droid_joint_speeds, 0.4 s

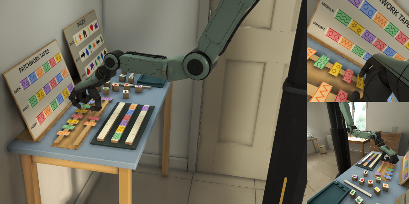R joints -1 17 71 4 -50 -7, 696 40 830, 2 0 -100, 99 11 2, 27, tips 22 24 128, 22 88 130, 8 52 89, -13 48 80. Torso joints 772. Base. Camera -183 1212 1565, 40 -81 -43, -89 -45 3

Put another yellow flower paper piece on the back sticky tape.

[0.16, 0.33, -0.56, 0.54, 0.07, -0.93, 0.77, 0.000, 0.000, 0.000, 0.000, 0.000, 0.000, 0.000, 0.000, 0.000, 0.000, 0.000, 0.000, 0.000, 0.000, 0.000, 0.000]
